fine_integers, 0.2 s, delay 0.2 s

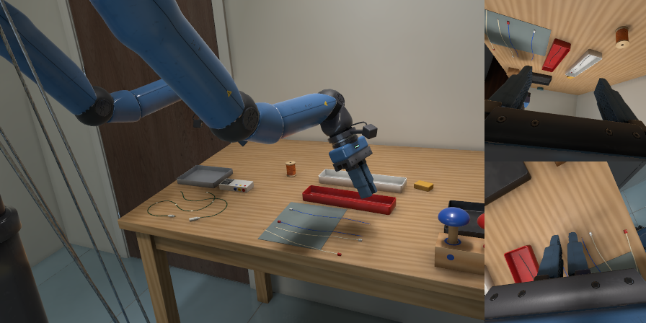R 589 -367 108, -6 -44 -90, -99 11 1, 13. L 649 17 192, 22 -64 -73, 95 30 1, 94. Camera -345 -780 597, 71 60 -36, 60 -79 -12
58893,-36700,10787,18404,-20609,4251,1308,64889,1655,19151,14645,19917,-5577,9400

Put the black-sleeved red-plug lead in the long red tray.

63042,-34380,10368,20922,-17565,5907,1308,65498,2050,19021,15029,19290,-5961,9400
